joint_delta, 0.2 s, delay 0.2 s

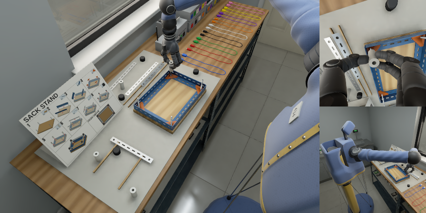R joints 105 64 -121 99 -74 8 -26, 684 -545 115, -8 4 -100, -86 51 9, 12, tips 0 -19 158, 15 14 160, -15 16 161. Torso joints 801. Base. Camera 369 443 987, 24 -59 -77, -94 -35 -2

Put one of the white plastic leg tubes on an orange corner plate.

R476492481489542488498488t500507496i500493496m500492495 B500500500
